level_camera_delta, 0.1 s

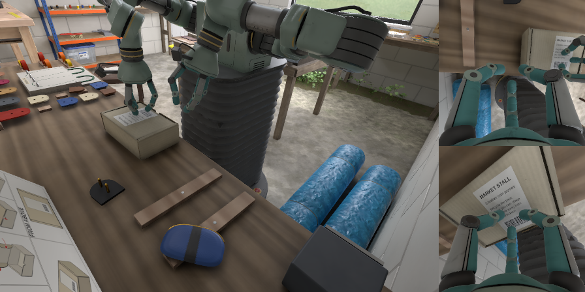R -233 347 659, -2 100 -2, 23 2 97, 30, tips 0 -23 147, 20 11 147, -20 11 147. L -74 273 553, -36 92 -18, -93 -33 18, 28, tips 0 22 146, 19 -11 147, -19 -11 146. Base. Camera 1242, 4 59 81, 100 -6 0

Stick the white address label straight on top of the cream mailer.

R500518500500500500500t500500500i500500500m500500500 L499501499500500499501t500499500i499501500m500500500 B500500500
